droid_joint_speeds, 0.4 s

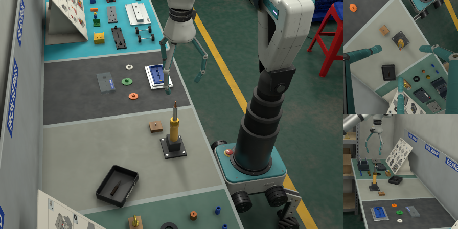R joints 137 -1 -115 85 -44 74 136, 420 177 302, 0 0 -100, -40 92 0, 100, tips 0 -56 199, 48 28 199, -49 28 199. Torso joints 291. Camera 624 996 973, -17 -70 -69, -98 20 3

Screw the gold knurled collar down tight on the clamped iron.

[0.04, 0.00, 0.00, -0.03, 0.04, 0.04, -0.03, 0.43, 0.000, 0.000, 0.000, 0.000, 0.000, 0.000, 0.000, 0.000, 0.000, -0.001]
